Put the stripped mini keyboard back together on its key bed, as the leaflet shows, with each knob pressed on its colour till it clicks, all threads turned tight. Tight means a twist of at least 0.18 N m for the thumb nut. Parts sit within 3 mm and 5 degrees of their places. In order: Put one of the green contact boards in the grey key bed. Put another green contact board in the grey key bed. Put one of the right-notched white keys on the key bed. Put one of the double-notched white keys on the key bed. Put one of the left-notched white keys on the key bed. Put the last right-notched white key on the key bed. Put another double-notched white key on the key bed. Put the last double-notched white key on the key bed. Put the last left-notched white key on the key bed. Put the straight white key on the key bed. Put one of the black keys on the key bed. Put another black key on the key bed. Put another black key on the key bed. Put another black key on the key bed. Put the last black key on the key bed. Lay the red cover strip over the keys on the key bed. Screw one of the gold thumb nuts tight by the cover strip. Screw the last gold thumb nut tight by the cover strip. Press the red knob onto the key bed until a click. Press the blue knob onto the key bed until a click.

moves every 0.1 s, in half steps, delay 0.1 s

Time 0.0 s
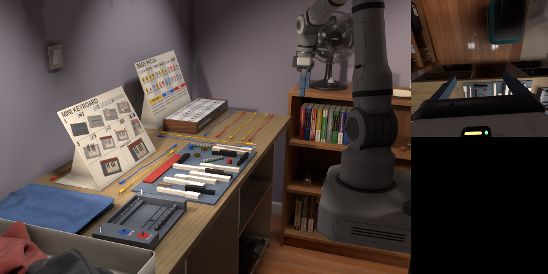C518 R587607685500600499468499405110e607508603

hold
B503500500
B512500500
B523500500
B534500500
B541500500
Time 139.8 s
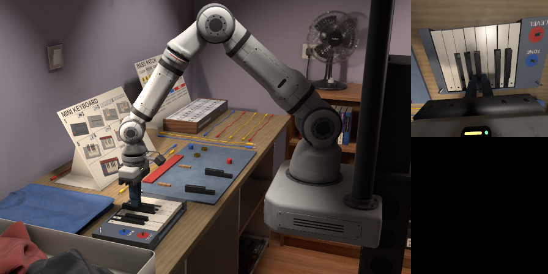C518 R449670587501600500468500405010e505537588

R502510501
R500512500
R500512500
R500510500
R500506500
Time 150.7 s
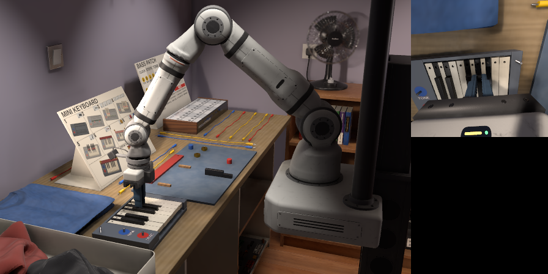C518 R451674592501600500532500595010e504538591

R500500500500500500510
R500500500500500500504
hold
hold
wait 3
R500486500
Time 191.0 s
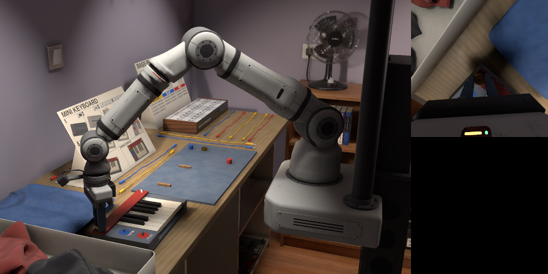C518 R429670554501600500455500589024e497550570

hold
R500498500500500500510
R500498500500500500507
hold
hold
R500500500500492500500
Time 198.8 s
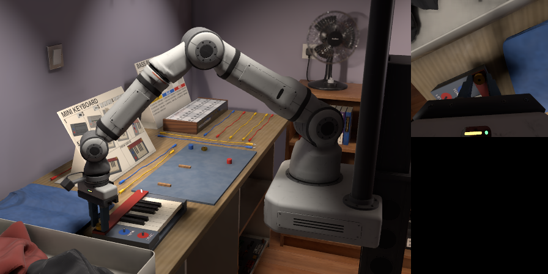C518 R429670554501600500406501533031e497551570

R500500500500374500500
R500500500500374500500
R502500501500374500500
R502498501500374500500
R500498500500374500500
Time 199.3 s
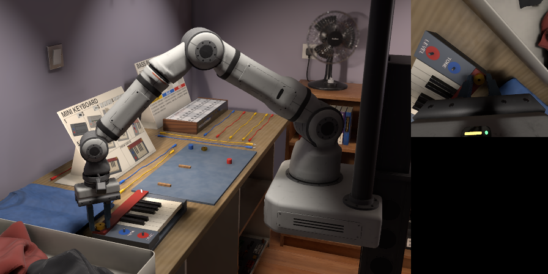C518 R429671554501600500421501439031e497550570

R500500500500376500500
R500500500500376500500
R500500500500374500500
R500498500500374500500
R500500500500374500500
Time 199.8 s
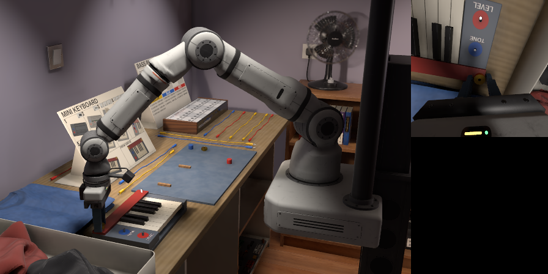C518 R429670554500600500519500402031e497551570

R500500500500374500500
R502500501500374500500
R502500501500374500500
R500500500500374500500
R500500500500374500500
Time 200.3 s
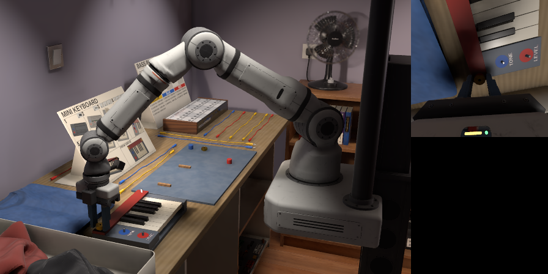C518 R429670554501600500596499473031e497551570

R500500500500374500500
R500498500499374502500
R500498500499374502500
R500498500499380502500
R500500500500404500500
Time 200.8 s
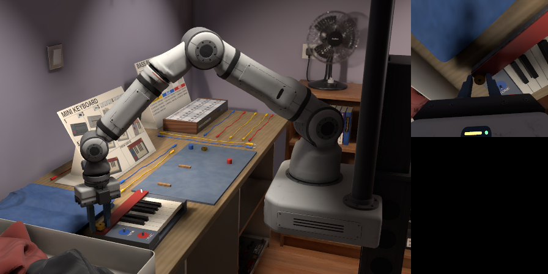C518 R429670554501600500559500581031e497550570

R500500500500434500469
R500500500500466500500
hold
hold
hold
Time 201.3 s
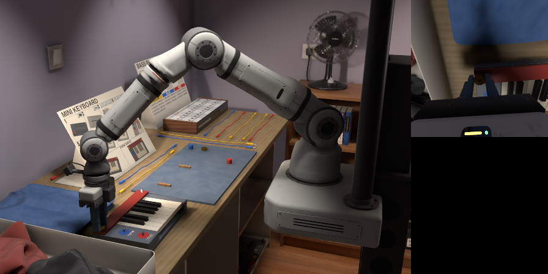C518 R429670554501600500532500595024e497551570

hold
R500500500500508500500
R500500500500546500500
R500500500500590500500
R500500500500614500500
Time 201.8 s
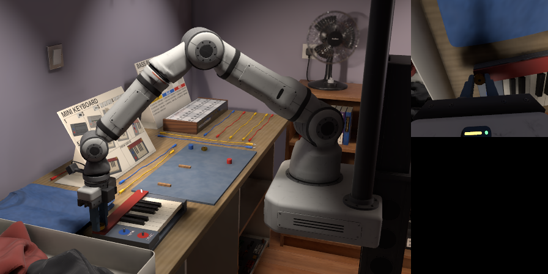C518 R429670554501600500567500574024e497551570

R500500500500620500500
R500500500500620500500
R500500500500620500500
R500500500500620500500
R500500500500620500500
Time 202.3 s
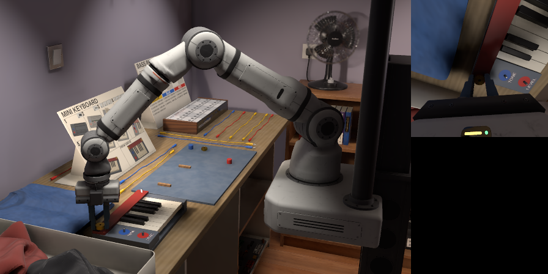C518 R429671554500600500599500488024e497550570

R498500499501620498500
R498500499501620498500
R498500499500620500500
R498500499499620502500
R498500499499620502500
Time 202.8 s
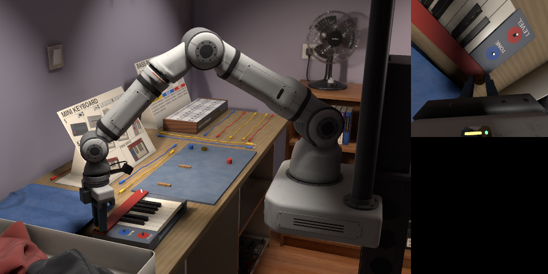C518 R429671554501600500539500408024e497551570

R498500499500620500500
R498500499500620500500
R497500501500620500500
R497500501500620500500
R497500501500620500500
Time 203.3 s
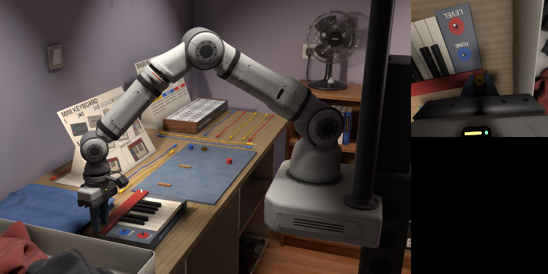C518 R429671554501600500439501421024e497551570

R497500501500622500500
R499500502500622500500
R499500502500620500500
R499500502500620500500
R499500502500620500500
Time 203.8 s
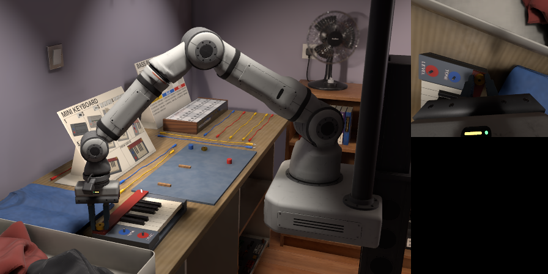C518 R429671554501600499403501526024e497551570

R499500502500620500500
R499500502501620498500
R499500502501612498500
R499500502500574500500
hold
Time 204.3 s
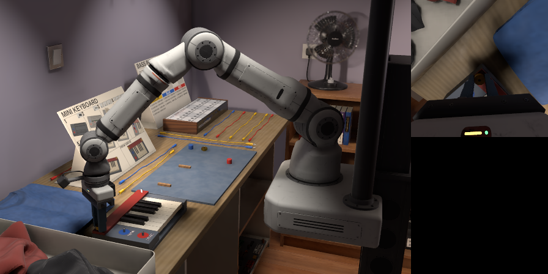C518 R429671554500600500455501590024e497551570

hold
hold
R500500500500500500510
R500500500500500500507
hold
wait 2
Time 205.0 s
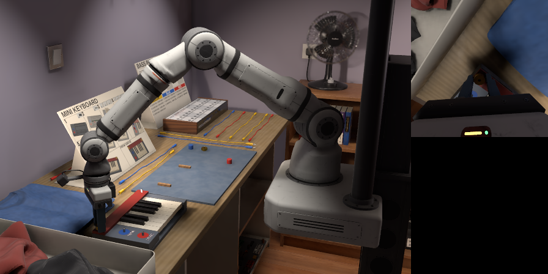C518 R429671554500600500456501590031e497551570

hold
R502498501500472500500
R502498501500426500500
R500500500500390500500
R500500500500376500500
R500500500500374500500
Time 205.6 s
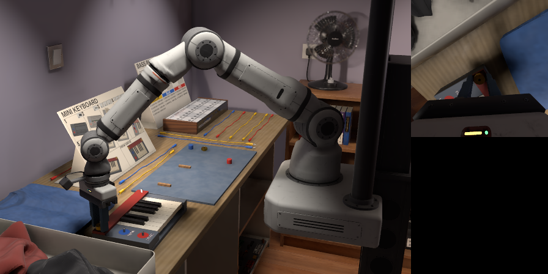C518 R429671554501600500410501544031e497551570

R500498500500374500500
R500500500500374500500
R500500500500374500500
R500500500499374502500
R500498500499374502500
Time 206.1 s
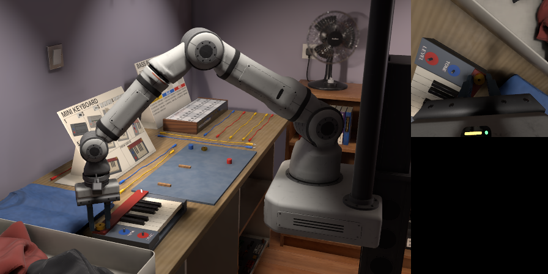C518 R429671554501600500414501448031e497551570

R502500501500374500500
R502500501500374500500
R500500500500374500500
R500498500500376500500
R500500500502376501500
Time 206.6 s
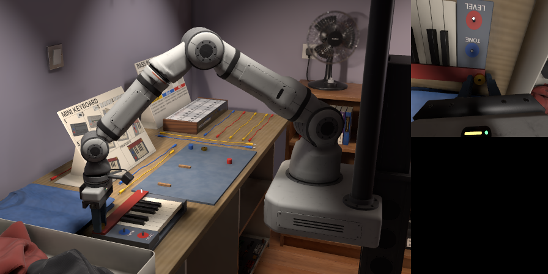C518 R429671554501600499519499402031e497551570

R500500500502374501500
R500500500500374500500
R500500500500374500500
R500500500500374500500
R500498500500374500500
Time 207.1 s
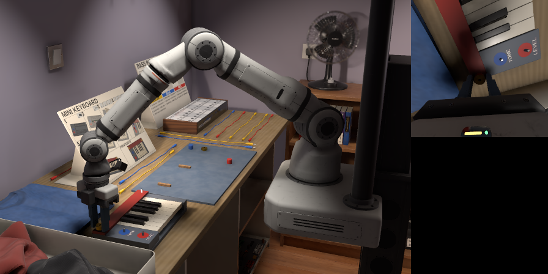C518 R429671554501600500593499463031e497551570

R500498500500384500500
R500500500499402502500
R500500500499432502469
R502500501500466500500
hold
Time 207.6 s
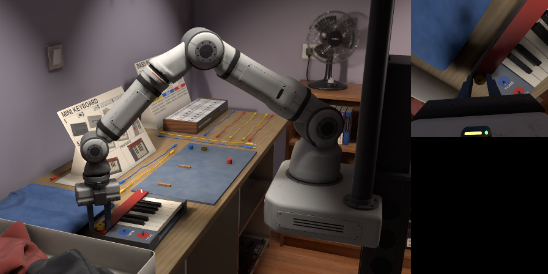C518 R429671554500600500590500543028e497551570

R500500500
hold
hold
R500500500500526500500
R500500500500572500500
R500500500500608500500
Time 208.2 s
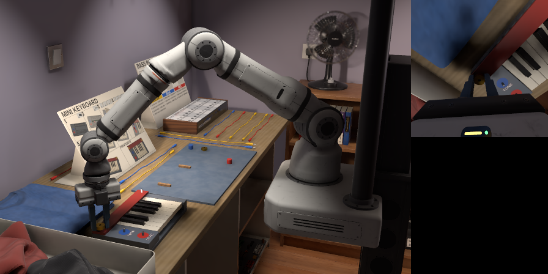C518 R429671554501600500597499524024e497551570

R500500500500620500500
R500500500500620500500
R500500500500622500500
R498500499500622500500
R498500499500622500500
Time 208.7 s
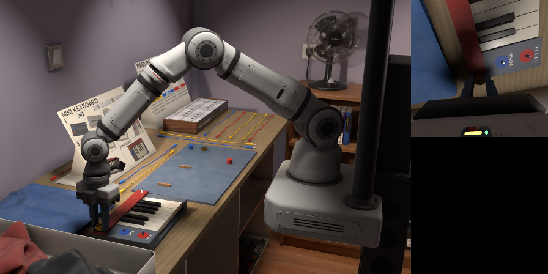C518 R429671554501600500576500435024e497551570

R498500499500622500500
R500500500500622500500
R500500500500622500500
R500500500500622500500
R500500500500622500500
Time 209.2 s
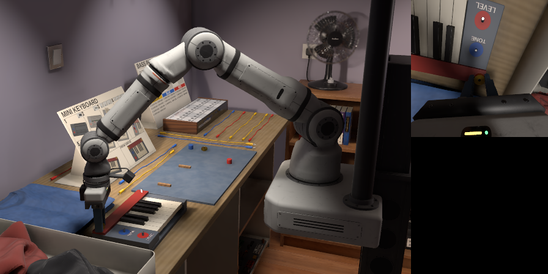C518 R429671554501600500479500402023e497551570

R500500500500620500500
R500500500500620500500
R499500502500622500500
R499500502500622500500
R499500502500622500500
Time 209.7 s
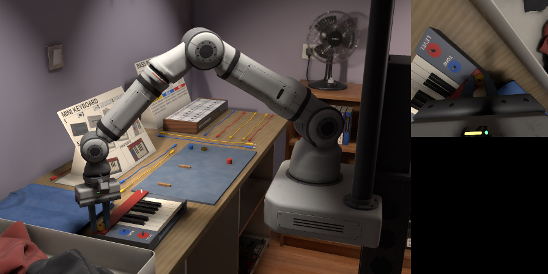C518 R429671554501600500402501482023e497551570

R499500502500622500500
R499500502500622500500
R499500502500622500500
R500500500500622500500
R500500500500596500500
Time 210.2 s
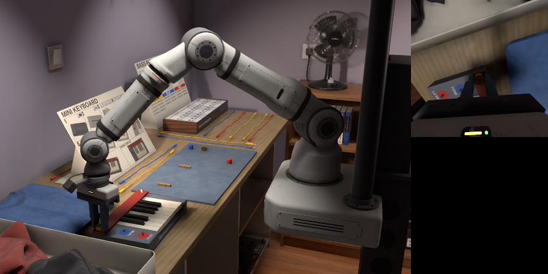C518 R429671554501600500437500578023e497551570

R500500500500550500500
hold
hold
hold
R500500500500500500510
R500500500500500500508
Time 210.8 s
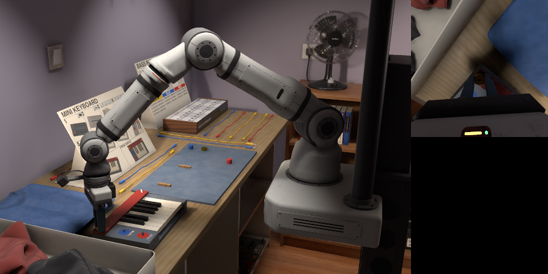C518 R429671554501600500456500590023e497551570

hold
hold
R500498500500474500500
R500498500500426500500
R500498500500390500500
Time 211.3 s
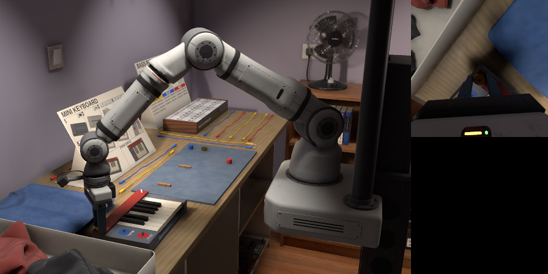C518 R429671554501600500437500578031e497551570

R500500500500376500500
R500500500500374500500
R500500500500374500500
R502500501500374500500
R502500501500374500500
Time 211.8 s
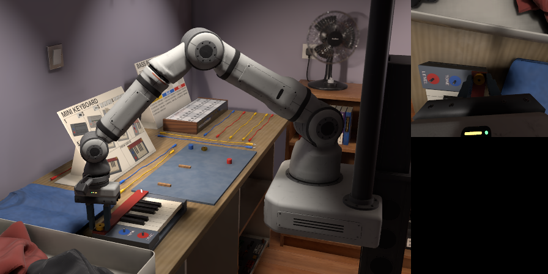C518 R429671554501600500400501490031e497551570

R500500500500374500500
R500500500500374500500
R500500500500374500500
R500498500500376500500
R500498500500376500500
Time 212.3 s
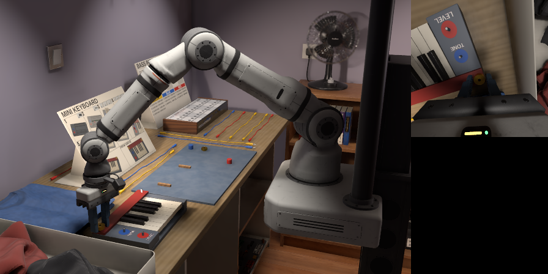C518 R429671554500600500465500406031e497551570

R502500501500374500500
R502500501500374500500
R500500500500374500500
R500498500500374500500
R500500500500374500500
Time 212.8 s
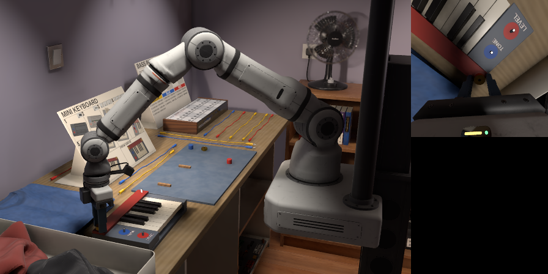C518 R429671554501600500568499426031e497551570

R500500500502374501500
R500500500501374503500
R500498500499384502500
R500498500500402500500
R500500500500432500469
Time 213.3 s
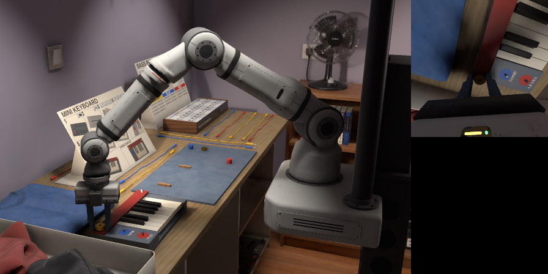C518 R429671554500600500597500523031e497551570

R501502498500466500500
R502500501
hold
hold
hold
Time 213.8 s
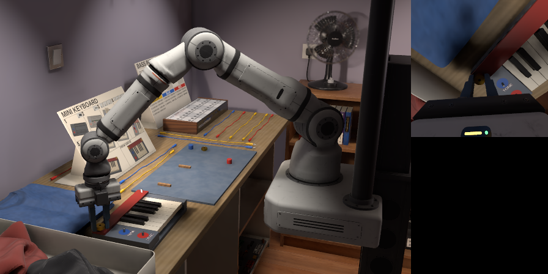C518 R429671554501600500590500545023e497551570

R500498500500526500500
R500498500500572500500
R500498500500608500500
R500498500500622500500
R500498500500622500500
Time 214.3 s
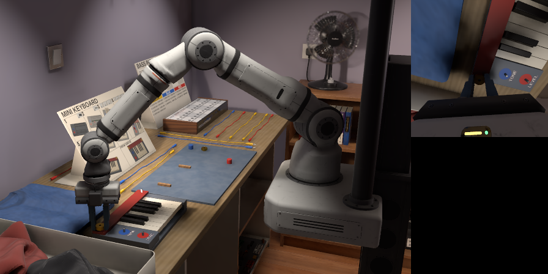C518 R429671554500600500596500471023e497551570

R500498500500622500500
R500498500500622500500
R500498500500624500500
R500498500498624499500
R500498500498622499500
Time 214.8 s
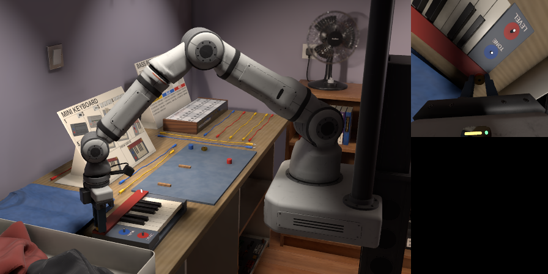C518 R429671554500600500520500402023e497551570

R500498500498622499500
R500498500498622499500
R500498500498622499500
R500498500498624499500
R500498500500624500500
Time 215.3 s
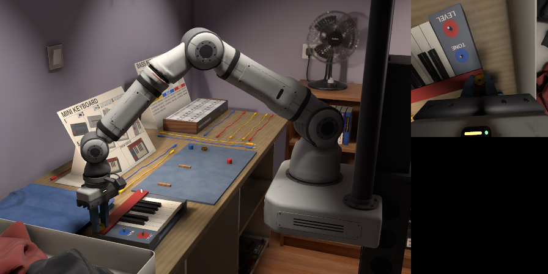C518 R429671554501600500430501428023e497551570

R500498500500622500500
R500498500500622500500
R500498500500622500500
R500498500500624500500
R500498500500624500500
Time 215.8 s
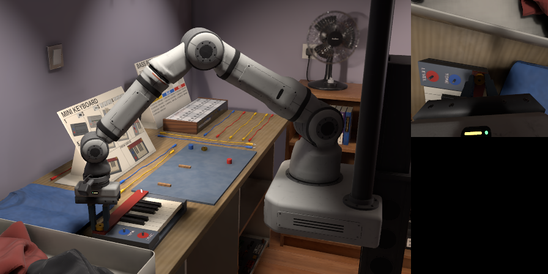C518 R429671554501600500407501537023e497551570

R500498500500598500500
R500498500500554500500
hold
hold
hold
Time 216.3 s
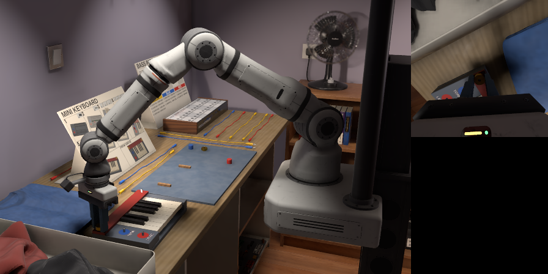C518 R429671554501600500424501565024e497551570

hold
hold
hold
hold
R500498500500502500510
R500498500500502500507
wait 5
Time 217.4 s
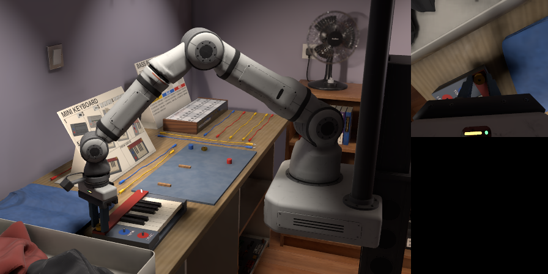C518 R429671554501600500425501566031e497551570

R502488501500500500504
R501476503
R504462512500496500500
R512460527500488500500
R521468556500476500500
R531480583500464500500
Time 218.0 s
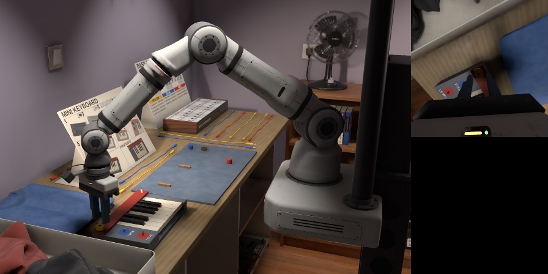C518 R431663559500600500420500559031e501544574

R541492609500452500500
R545496626500444500500
R551500634500442500500
R551500634501442498500
R551500634503440499500
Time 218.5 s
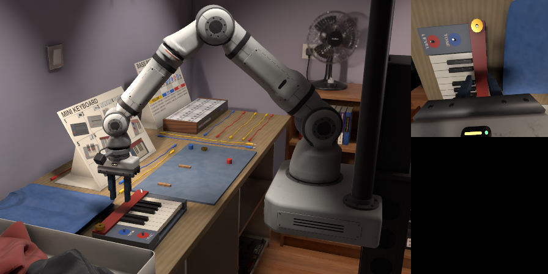C518 R443662590501600499401501517035e507536590

R549498635502440501500
R550500636502440501500
R550500636503440499500
R551500634503440499500
R549498633501440498500
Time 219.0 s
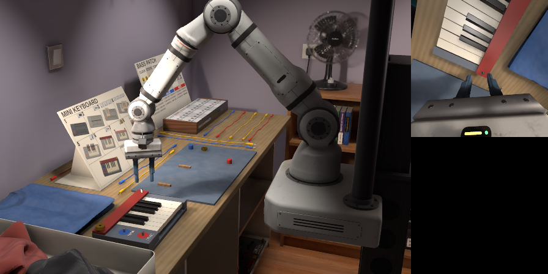C518 R456662624500600500407500464035e513532608

R551500634501440498500
R550500636503442499500
R550500636502442501500
R549500635502440501500
R549500633503440499500
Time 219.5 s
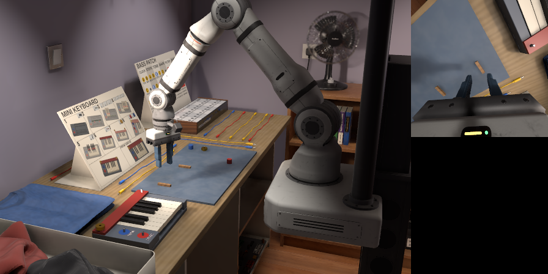C518 R469662658500600500437500423035e520532626

R549500635503440499500
R550498636501440498500
R550500636501440498500
R549500633502440501500
R549500633502440501500
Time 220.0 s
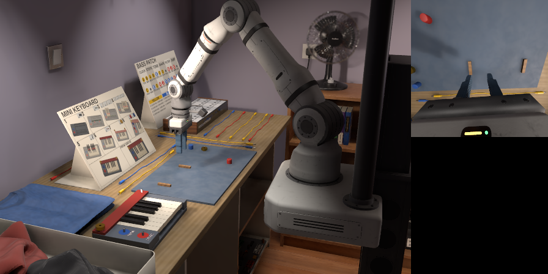C518 R481662689500600500479500402035e528538644

R551498634503440499500
R551500634501442498500
R549512629501444498500
R545524621502446501500
R536538599502456501500
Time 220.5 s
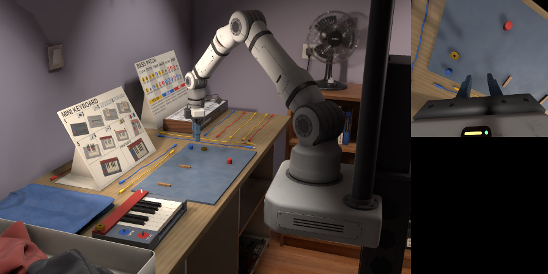C518 R494664722500600499530499405035e534551661

R526546572502468501500
R513544541503480499500
R506534519
R501516504500498500500
R500506500
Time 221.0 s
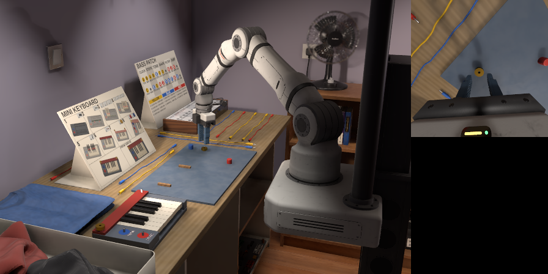C518 R499673736500600500549500413035e535561669

hold
hold
hold
hold
R502506501
R506514502
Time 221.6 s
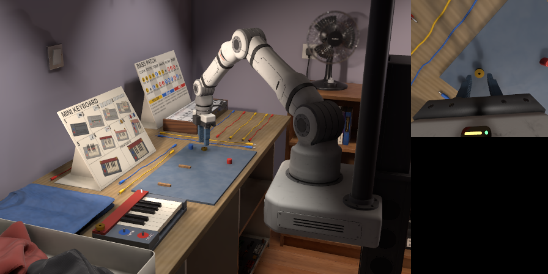C518 R499674736500600500549500413035e535561669

R506524502
R502530501
R498528499
R498520499
R500510500
